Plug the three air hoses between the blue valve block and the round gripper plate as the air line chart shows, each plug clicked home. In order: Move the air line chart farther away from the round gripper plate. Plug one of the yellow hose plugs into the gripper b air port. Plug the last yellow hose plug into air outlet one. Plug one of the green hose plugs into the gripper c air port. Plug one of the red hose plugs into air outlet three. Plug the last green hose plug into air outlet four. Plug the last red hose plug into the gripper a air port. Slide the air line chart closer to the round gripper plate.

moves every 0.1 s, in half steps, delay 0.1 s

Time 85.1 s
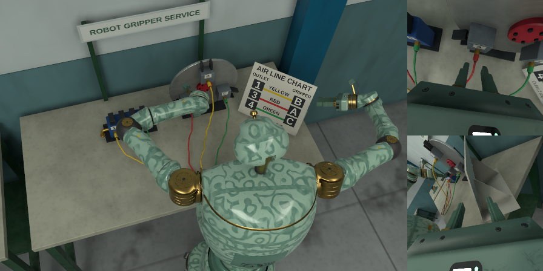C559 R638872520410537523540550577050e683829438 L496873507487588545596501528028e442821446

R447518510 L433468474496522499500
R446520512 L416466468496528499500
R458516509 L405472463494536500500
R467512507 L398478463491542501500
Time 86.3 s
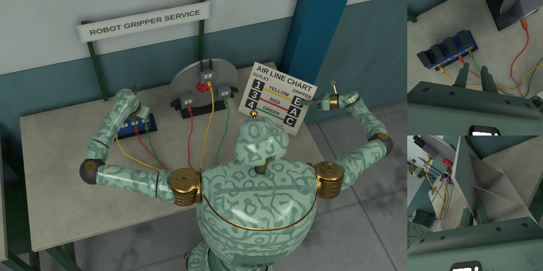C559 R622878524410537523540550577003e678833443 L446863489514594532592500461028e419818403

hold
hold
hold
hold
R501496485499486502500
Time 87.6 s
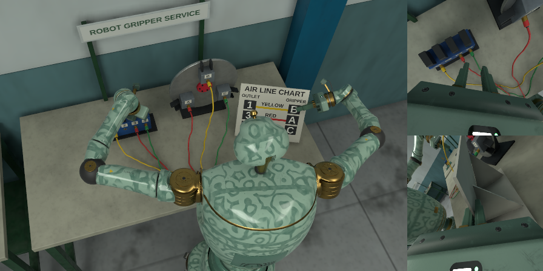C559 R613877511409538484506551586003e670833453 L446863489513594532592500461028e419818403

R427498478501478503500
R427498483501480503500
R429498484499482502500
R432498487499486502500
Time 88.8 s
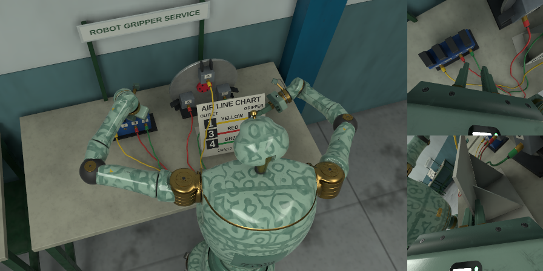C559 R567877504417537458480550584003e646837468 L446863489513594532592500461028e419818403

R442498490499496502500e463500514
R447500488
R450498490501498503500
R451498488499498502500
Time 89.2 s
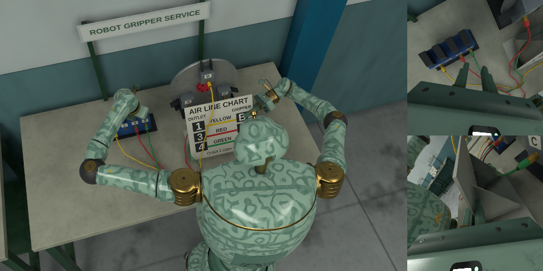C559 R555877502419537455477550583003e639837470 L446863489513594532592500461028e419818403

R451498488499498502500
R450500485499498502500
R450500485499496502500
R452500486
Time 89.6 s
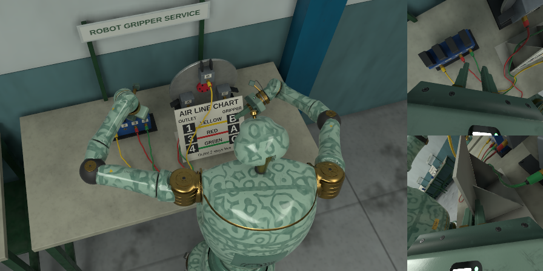C559 R544877500419537454476550583003e633838472 L446863489513594532592500461028e419818403

R457500488
R474500490
hold
hold
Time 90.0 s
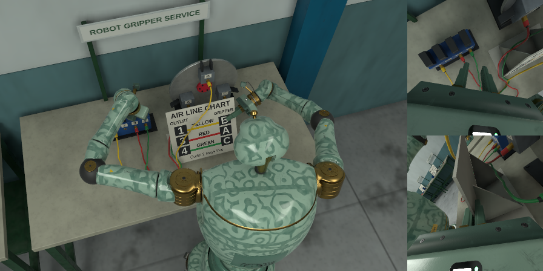C559 R538878498420537453475550583003e629839472 L446863489513594532592500461028e419818403

hold
R499500497498498499537
hold
hold
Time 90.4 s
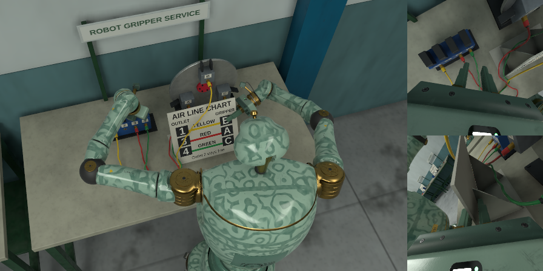C559 R537877498420537453474550583040e628839472 L446863489513594532592500461028e419818403

hold
R510494506
R530484518
R548476527
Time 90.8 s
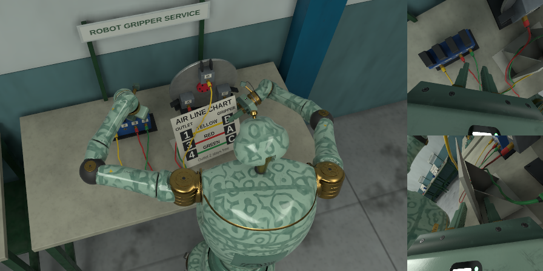C559 R540876500420537452474551582040e629838472 L446863489513594532592500461028e419818403

R560474534
R563472537
R562470534
R554472532
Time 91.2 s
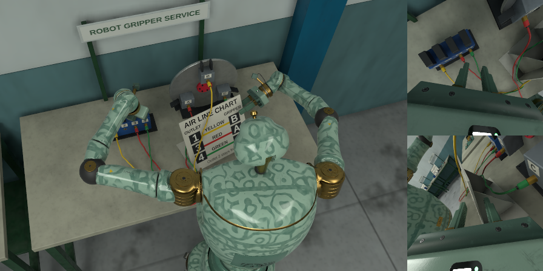C559 R553870508420537453474550582040e633834473 L446863489513594532592500461028e419818403

R546478526
R530486518500500500500
R512494507
hold
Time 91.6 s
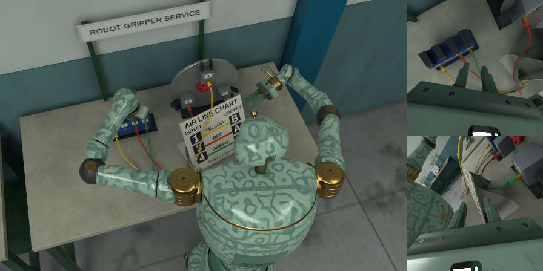C559 R560867512420537453474550582040e633831473 L446863489513594532592500461028e419818403

hold
R495514490499496504514
R492530482496494509500
R488538480496492511500
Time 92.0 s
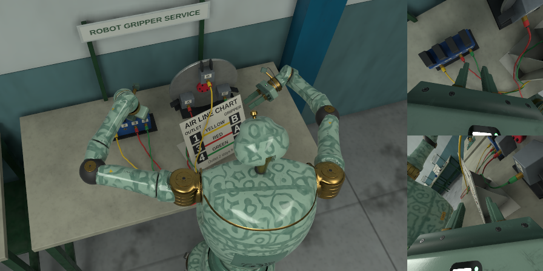C559 R559870510420534450471551581054e632834473 L446863489513594532592500461028e419818403

R488536480496492511500
R486532480495492509500
R484526479495494509500
R483518478497494507500
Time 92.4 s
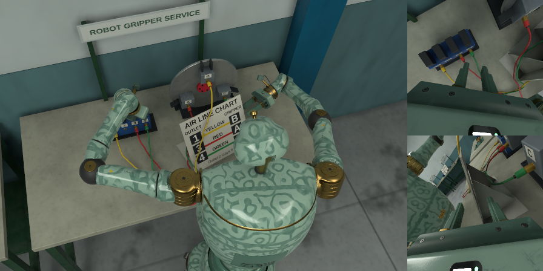C559 R556878506421526445462551577054e625840472 L446863489513594532592500461028e419818403

R482512480497494507500
R481508482498496506500
R479506481498496506500
R479504481498496506500
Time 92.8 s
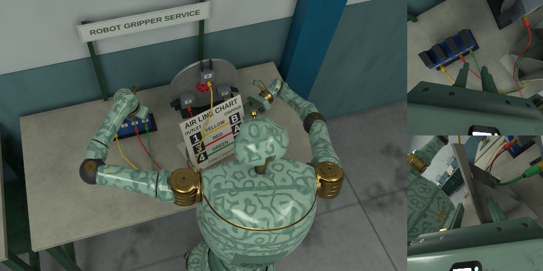C559 R552880502422521441457550575054e622843472 L446863489513594532592500461028e419818403

R481506482496496505500
R489504489
hold
hold
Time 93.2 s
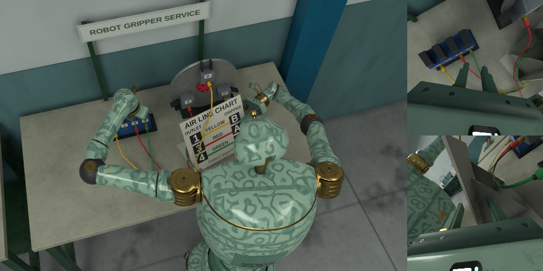C559 R549881499422518440455551573054e620845471 L446863489513594532592500461028e419818403

R501498498502500501460
R501498498502500501460
R500500500500500500467
hold
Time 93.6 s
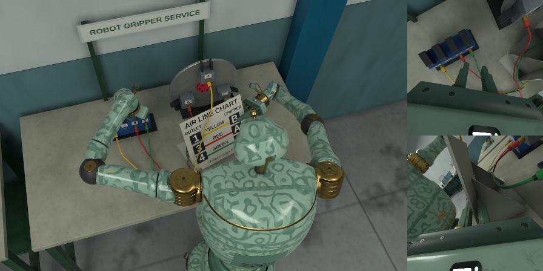C559 R549881500422518440455550574003e621845471 L446863489513594532592500461028e419818403

hold
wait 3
R525498503498504499500
R551498507500508500500
R571498510500512500500
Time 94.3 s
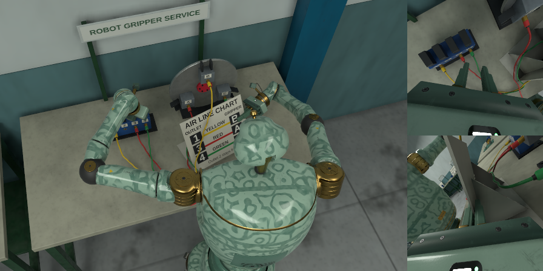C559 R553881500421518441456550574003e627845471 L446863489513594532592500461028e419818403

R577496510498514499500e580490488 L505498498500498500512
R579496511498516499500 L524502488496496500500
R580496514500516500500 L551506474491494501500
R581496512500514500500 L581508462486492503500
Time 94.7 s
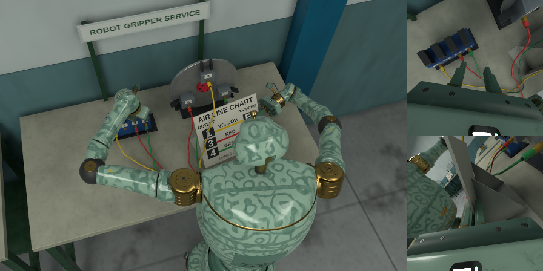C559 R569880502415518450464550579003e643843467 L450864487513595530593499463040e419818404

R581496512500514500500 L601510455481492504500
R581496512500514500500 L611510451481496504500
R580496509499516502500 L614510448483502504500e518492560
R578498509499518502500 L616510448484508507500
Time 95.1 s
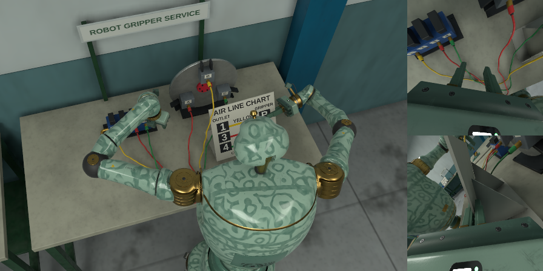C559 R587880505410519460473550582003e655842462 L472866478509598519594498467040e422818414

R580498509499518502500 L619512452486510508500
R582498510499518502500 L619520462490506505500
R580498509499520502500 L620528473493500502500
R578498509499520502500 L619538481496492500500
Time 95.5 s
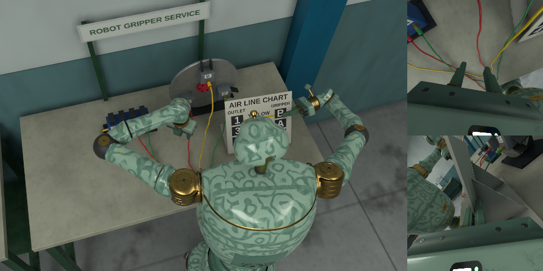C559 R605880507406519473486550585003e665841455 L497869469504599510593500463040e432817435

R580498509499518502500e526490478 L618544488500486500500
R580500509499518502500 L615550495505484498500
R574500507500518500500 L606554502513488494500
R561500504500516500500 L579558511530500488500
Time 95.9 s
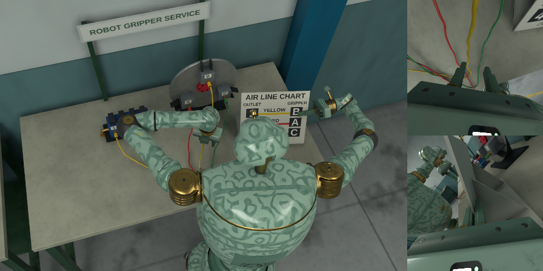C559 R622880509403518487498551586003e670840450 L522880467503599512596501472040e452821454

R544498504500512500500 L551556517544510485500
R523498502 L528550517535510488500
L514542514516504493500
L505526508505502498500
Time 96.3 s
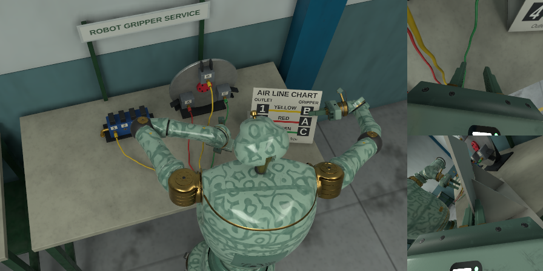C559 R631880510402519494504550586003e672840449 L532891470511593534595501468040e455834454

hold
L500500500
hold
hold
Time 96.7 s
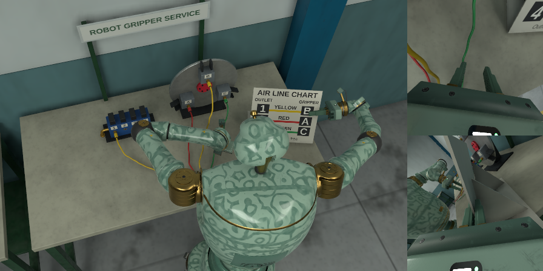C559 R631880510402518494504550586003e672840449 L533894471512593536595500468040e455835453

hold
hold
L492512505506502513490
L483524511511504528500
L480528512512506535500
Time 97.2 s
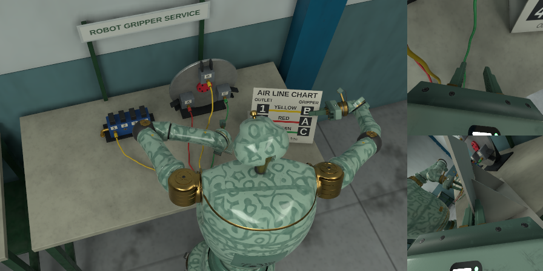C559 R631880510402519494504550586003e672840449 L531896473503592539594511466040e458836455

L480526512514508535500e543508521
L482524513513506533500
L485522511510504525500
L489522511505502515500
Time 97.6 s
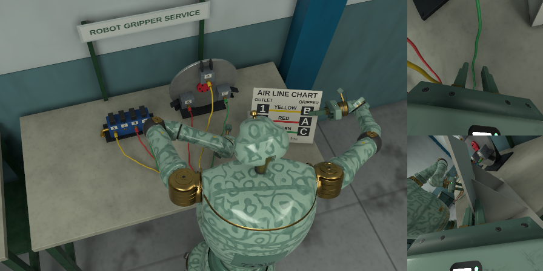C559 R631880510402518494504550586003e672840449 L527902475484587547586535464030e467837459

L492524510
L491524512
L493522512
L495522513
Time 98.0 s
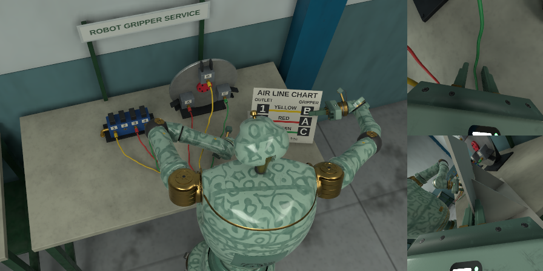C559 R631880510402519494504550586003e672840449 L526907478482586548585537464030e467840458

L496520511502500501470
L496512505
hold
L501500498
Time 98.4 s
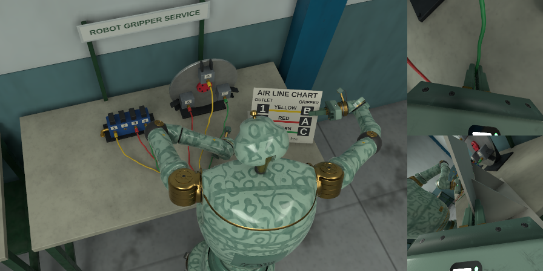C559 R631880510402518494504550586003e672840449 L525910480482586548585538464005e466842457

L503496499498500499500
L508476501494494498500
L511456504493488497500
L517444506491484496500
